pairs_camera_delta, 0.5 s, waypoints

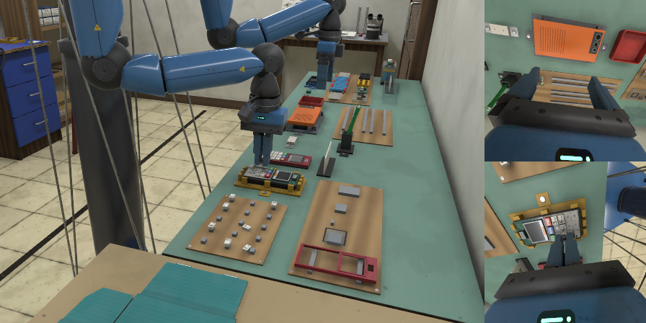R 47 -6 949, -2 91 42, -95 -15 28, 8. L 252 -245 1257, -2 91 42, 36 -39 85, 94. Base. Camera 440, 2 -91 -42

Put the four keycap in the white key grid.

R: position x=+1 y=+2 z=+4 rotation rx=+0.2 ry=-0.6 rz=-0.3 grip=-8 | L: position x=+0 y=+0 z=+0
